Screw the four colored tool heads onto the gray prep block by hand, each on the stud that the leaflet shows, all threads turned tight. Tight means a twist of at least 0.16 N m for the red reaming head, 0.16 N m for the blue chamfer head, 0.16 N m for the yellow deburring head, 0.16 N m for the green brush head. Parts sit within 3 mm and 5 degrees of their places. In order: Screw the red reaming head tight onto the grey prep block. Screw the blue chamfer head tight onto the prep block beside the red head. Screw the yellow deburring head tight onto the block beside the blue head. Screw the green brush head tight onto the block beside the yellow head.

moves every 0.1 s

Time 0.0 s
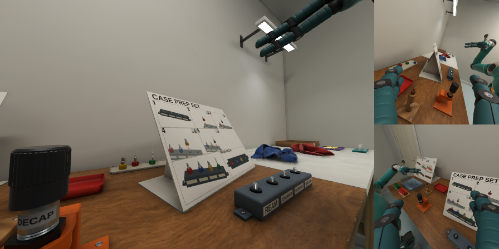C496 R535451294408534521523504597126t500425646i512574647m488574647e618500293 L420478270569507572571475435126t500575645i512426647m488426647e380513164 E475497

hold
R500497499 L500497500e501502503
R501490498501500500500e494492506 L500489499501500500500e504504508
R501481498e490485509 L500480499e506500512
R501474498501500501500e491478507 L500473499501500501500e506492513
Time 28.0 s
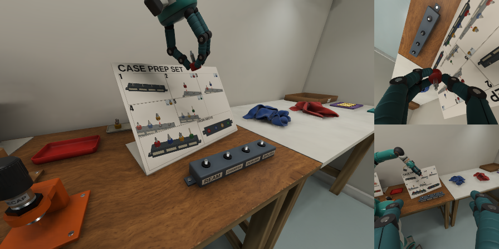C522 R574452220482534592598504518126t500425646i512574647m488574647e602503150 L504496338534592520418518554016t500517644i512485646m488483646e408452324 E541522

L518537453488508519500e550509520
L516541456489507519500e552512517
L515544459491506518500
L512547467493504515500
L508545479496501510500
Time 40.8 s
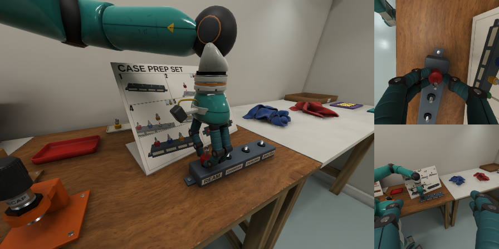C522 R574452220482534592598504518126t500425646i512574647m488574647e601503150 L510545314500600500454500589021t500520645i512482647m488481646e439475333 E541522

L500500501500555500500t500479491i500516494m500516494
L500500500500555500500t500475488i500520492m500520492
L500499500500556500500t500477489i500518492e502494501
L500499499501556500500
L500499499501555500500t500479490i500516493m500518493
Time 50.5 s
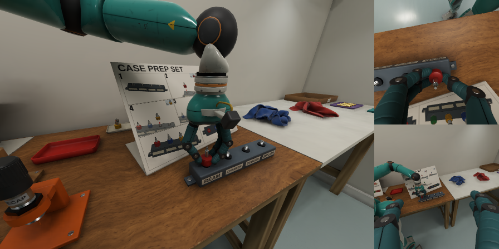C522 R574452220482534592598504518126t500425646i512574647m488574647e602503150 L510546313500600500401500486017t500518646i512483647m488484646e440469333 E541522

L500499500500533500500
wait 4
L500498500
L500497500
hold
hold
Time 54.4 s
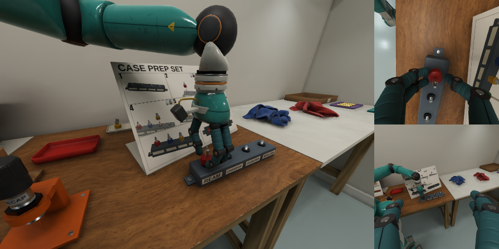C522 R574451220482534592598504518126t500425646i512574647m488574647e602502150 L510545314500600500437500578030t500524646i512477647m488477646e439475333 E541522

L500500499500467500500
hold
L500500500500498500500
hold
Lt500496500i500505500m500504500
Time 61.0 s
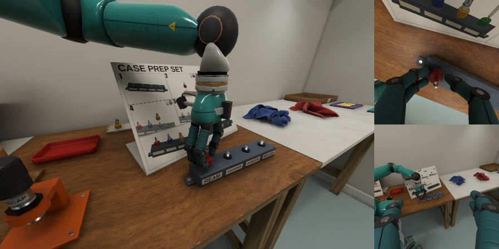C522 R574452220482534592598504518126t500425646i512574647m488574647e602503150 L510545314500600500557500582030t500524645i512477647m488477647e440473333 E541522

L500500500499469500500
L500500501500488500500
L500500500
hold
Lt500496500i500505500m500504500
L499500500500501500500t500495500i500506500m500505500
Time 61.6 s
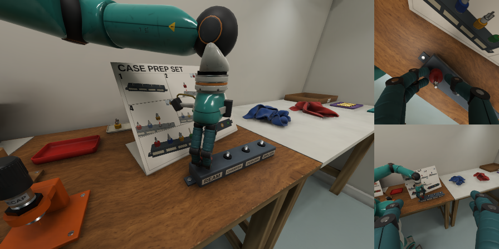C522 R574452220482534592598504518126t500425646i512574647m488574647e602503150 L510545314500600500541500591028t500523645i512478647m488478647e439474333 E541522

L499500501500503500500t500495500i500506500m500505500
L499500501500504500500t500495500i500506500m500505500
L500500500500508500500t500501500i500506500m500501500
L500500500500525500500t500499500i500502500
L500500500500543500500t500487495i500510496m500510497
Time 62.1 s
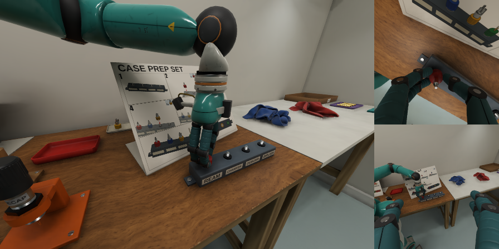C522 R574452220482534592598504518126t500425646i512574647m488574647e602503150 L510545314500600500557500582020t500520646i512484648m488481647e439473333 E541522

L501500501500552500500t500476489i500516492m500517493
L501500500501554500500t500476488i500516492m500518492e503495500
L501500499501554500500m500519492
L501499499500554500500t500477489i500515494
L500499499500554500500t500476488i500516493m500520492
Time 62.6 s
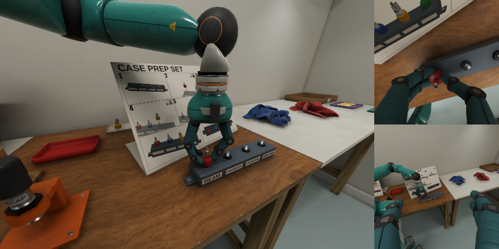C522 R574452220482534592598504518126t500425646i512574647m488574647e602503150 L511546314500600500600500498015t500517645i512487646m488483646e440472333 E541522

L500499499500554500500t500473486i500518492m500522491
L499499499501554500500t500470484i500520490m500524489
L499499499501551500500t500469483i500521490m500525489e501495500
L499499499500540500500
L498499499500527501500
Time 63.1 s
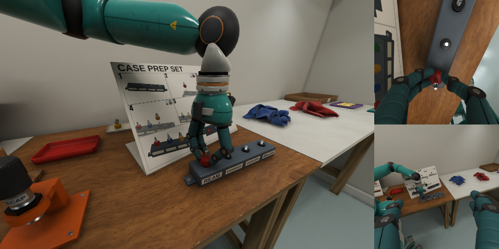C522 R574452220482534592598504518126t500425646i512574647m488574647e602503150 L511546314500600500559500419015t500517645i512487646m488483646e440471333 E541522

L498499500500520500500
L498499500500518500500
L498499500500518500500
L498499500500518500500
L498499500500518500500
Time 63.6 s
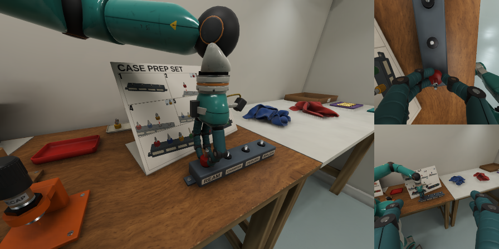C522 R574451220482534592598504518126t500425646i512574647m488574647e602502150 L511546313500600500527500404015t500517645i512487646m488483646e440471333 E541522

L498499500501518500500
L498499500501518501500
L498499500500519501500
L498499501500518500500
L497499501500518500500m500526488
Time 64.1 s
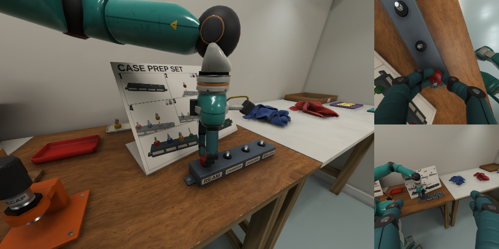C522 R574451220482534592598504518126t500425646i512574647m488574647e602502150 L511546313500600500493500400015t500517645i512487646m488483646e441471333 E541522

L498499501500518500500
L498499501500518500500
L498499501500514500500
L500500500500499500500
hold
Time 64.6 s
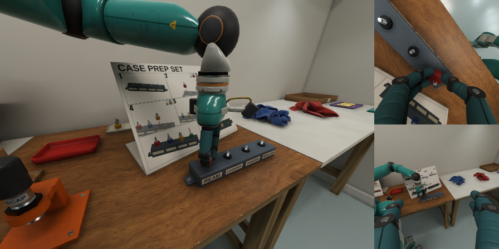C522 R574451220482534592598504518126t500425646i512574647m488574647e602502150 L511546313500600500472500404014t500517645i512488646m488483646e441471333 E541522

L499500500500497500500
hold
hold
L500500500500502500500
L500500500500505500500
L500500500500510500500
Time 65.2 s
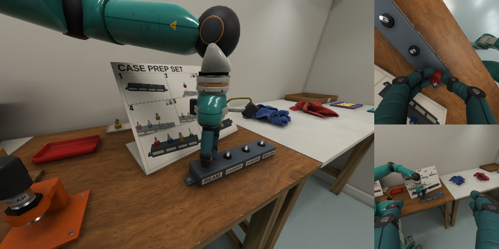C522 R574452220482534592598504518126t500425646i512574647m488574647e602503150 L511546313500600500472500404014t500517645i512488646m488483646e441471333 E541522

L500500500500515500500
L500500500500518500500
L500500500500495500500
Li500519491m500527487
hold
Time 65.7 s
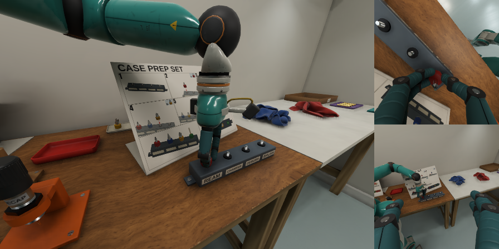C522 R574452220482534592598504518126t500425646i512574647m488574647e602503150 L511546313500600500466500406014t500516645i512489645m488482646e441471333 E541522

hold
Li500517492m500528487
Lt500481491i500511496m500518493
Lt500497499i500502499m500503499
L499499500t500501500i500499500m500499500
L499498500t500502500i500498500m500498500
L499492500500499500500t500503500i500497500m500497500
L500477501500497500500t500506500i500492500m500495500
L500461501499490499500t500511500i500484500m500490500
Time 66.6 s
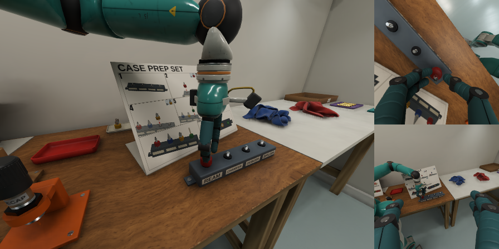C522 R574451220482534592598504518126t500425646i512574647m488574647e602503150 L511539313500600500470500405026t500523645i512482646m488476647e440469333 E541522

L500449501498476497500t500508500i500487500m500493500
L499442504496463495500t500505500
L499441507492456492500e474471494
L499443511489453490500e469474492
L500449516487454489500e468480491
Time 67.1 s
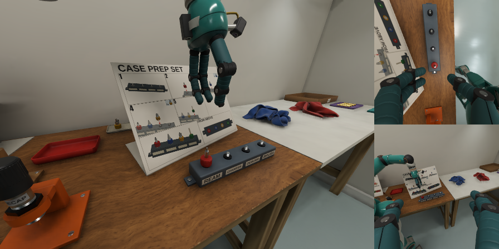C522 R574452220482534592598504518126t500425646i512574647m488574647e602503150 L511508317517598492540486410041t500530645i512471646m488471647e429455331 E541522

L501454522485454489500
L501458526483454490500
L501460530481455491500
L502463533479456491500
L502466535477457492500
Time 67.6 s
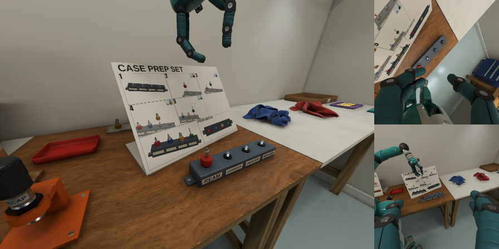C522 R574452220482534592598504518126t500425646i512574647m488574647e602503150 L513486332544588485586453479042t500530645i512471646m488471647e416450327 E541522

L500468538476457493500
L500469540475458494500
L499470543474458495500e498493497
L497472546473458496500
L493476548472459498500
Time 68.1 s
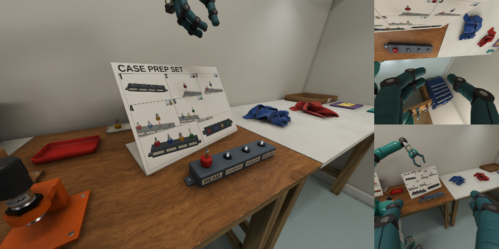C522 R574452220482534592598504518126t500425646i512574647m488574647e602503150 L512470355563576488563458566042t500530645i512471646m488471647e414447325 E541522

L489482550472459500500
L483489551472459502500
L476499550473458504500
L469511545473458506500
L464522539475458508500
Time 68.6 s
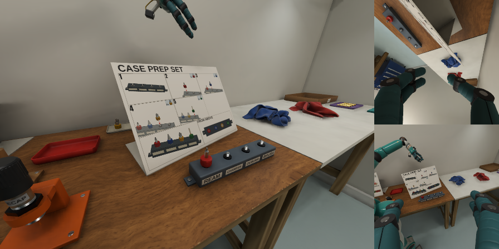C522 R574452220482534592598504518126t500425646i512574647m488574647e601503150 L499469381564577499494506600042t500530645i512471646m488471647e418447326 E541522

L461530533476458510500
L460535528478459512500
L461540523479460514500
L464543519481460515500
L466546516483459517500
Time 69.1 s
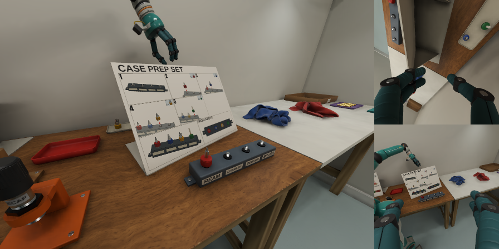C522 R574452220482534592598504518126t500425646i512574647m488574647e602503150 L478490395540591506425529559042t500530645i512471646m488471647e418449327 E541522

L468548514484459518500e513505505
L473551512486460517500e519508507
L479554510489460516500
L486557507491461515500
L492559504493463513500
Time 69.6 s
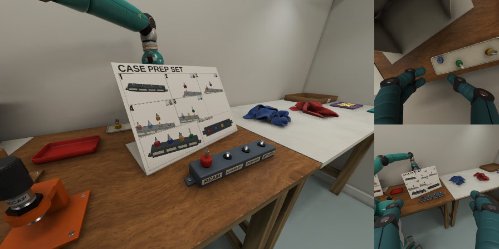C522 R574452220482534592598504518126t500425646i512574647m488574647e602503150 L465520400507600501401507486042t500530645i512471646m488471647e428456331 E541522

L497551502496468509500
L499542501498473506500
L500533500499479502500
L500523500500486500500
L500510500500494500500
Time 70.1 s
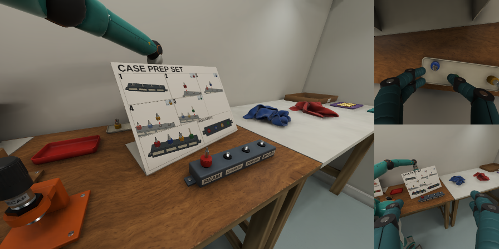C522 R574452220482534592598504518126t500425646i512574647m488574647e602503150 L464538400500600499414500448042t500530645i512471646m488471647e435466333 E541522

L501503500500498500500
hold
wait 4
L499500500
hold
hold
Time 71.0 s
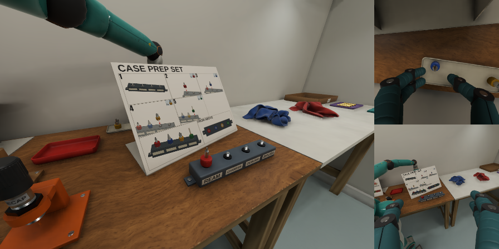C522 R574452220482534592598504518126t500425646i512574647m488574647e602503150 L464538400500600499415500448042t500530645i512471646m488471647e435466333 E541522

hold
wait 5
L502514500
L503528500500499500500
L502532501500498500500
L501526501
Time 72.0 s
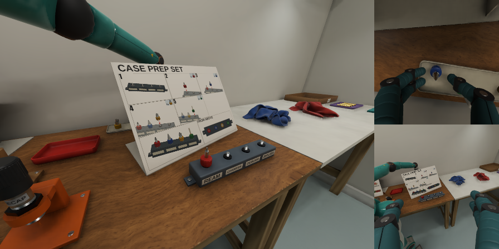C522 R574452220482534592598504518126t500425646i512574647m488574647e602503150 L465549400500600499416500446042t500530645i512471646m488471647e438471333 E541522

L500520500
L500516500
L500509500
hold
hold
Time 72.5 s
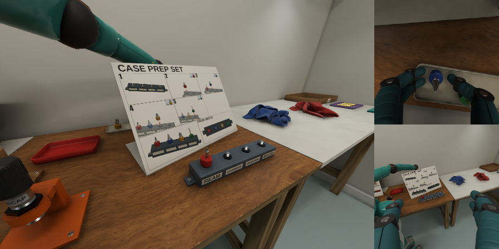C522 R574452220482534592598504518126t500425646i512574647m488574647e601503150 L465554400500600500416500446042t500530645i512471646m488471647e439476333 E541522

hold
Lt500496501i500503501m500505500
Lt500489501i500511501m500512500
Lt500488500i500511500m500512500
Lt500498499i500501499m500502499
Lt500490497i500508498m500508498
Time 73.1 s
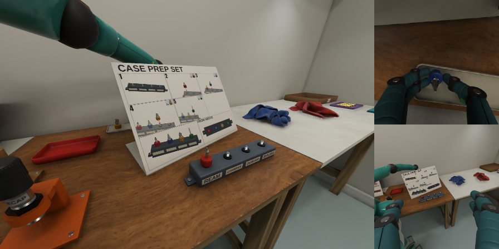C522 R574452220482534592598504518126t500425646i512574647m488574647e602503150 L465554400500600500416500446023t500520646i512480646m488480647e439476333 E541522

Lt500483493i500513496m500514495
L500497500t500475489i500519493m500520493
L500482500500502500500t500477489i500517494m500520492
L500464500501503500500t500483493i500512496m500515495
L500450500503505499500t500485494i500510497m500514495
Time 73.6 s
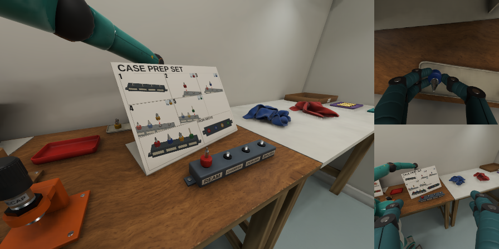C522 R574452220482534592598504518126t500425646i512574647m488574647e602503150 L465547400500600500414500448016t500516644i512483645m488482646e436470333 E541522

L500442498506508497500t500486494i500509497
L501439497511511494500t500487495m500513496
L502439494515513492500
L506439490518515491500t500485494i500510497m500515495
L510441486520515491500t500483493i500511496m500516494
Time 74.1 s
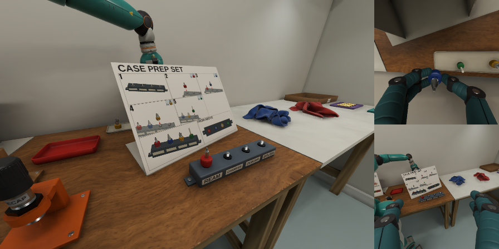C522 R574452220482534592598504518126t500425646i512574647m488574647e602503150 L467515399513597521407519470016t500516645i512483646m488482646e414451326 E541522

L515444481521516492500i500512496
L519448476520516493500t500484493i500511496m500515494
L524453470519516493500
L528459466516516494500t500485493i500510496
L532468461513516496500t500487495i500508497m500512496
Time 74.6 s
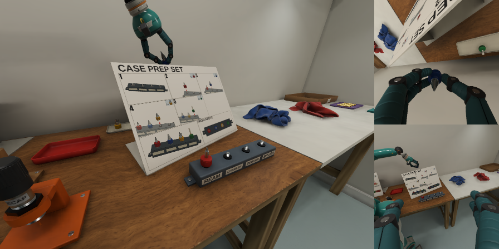C522 R574452220482534592598504518126t500425646i512574647m488574647e602503150 L478487385536581547407536508016t500516645i512483646m488482646e396445315 E541522

L535476457510516498500t500490496i500506498m500510496
L535489455506516500500
L536501453502516502500e507495502
L536513453498514504500e515494507
L534520454495512506500e522494513
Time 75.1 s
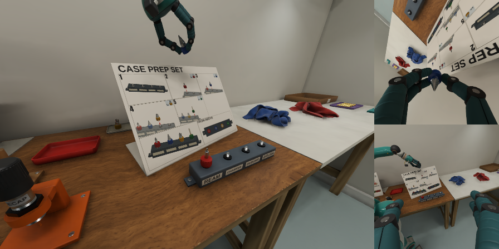C522 R574452220482534592598503518126t500425646i512574647m488574647e601503150 L498483361548577543414534537017t500517645i512483646m488482646e398443315 E541522

L532529457491511510500t500489496i500507498m500511497e530496517
L530531459489510512500e539497519
L529534460487508515500e546495519
L528536461487506517500t500488495m500512496e554499519
L527540463487504518500t500489496m500511496e560502517
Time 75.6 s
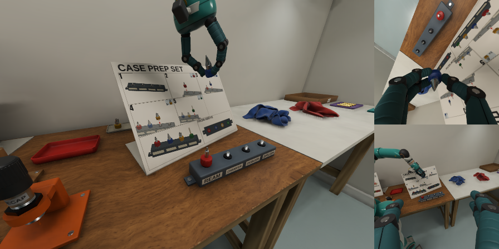C522 R574451220482534592598504518126t500425646i512574647m488574647e602502150 L514500338533593518414521546017t500517645i512483646m488482646e420440325 E541522

L526543465488504519500i500506498
L523546469490503518500t500490496
L520548474492502516500m500510496
L513547483495500512500
L507543491497500507500
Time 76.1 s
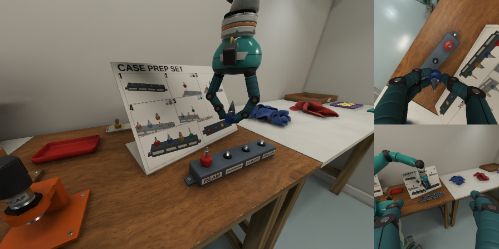C522 R574451220482534592598504518126t500425646i512574647m488574647e602502150 L524525322502600501412502548017t500517645i512483646m488482646e451448330 E541522

L503534496499500503500t500489496i500507498m500511497
L500526499i500506498
L499515500
Lt500490496m500511496
hold
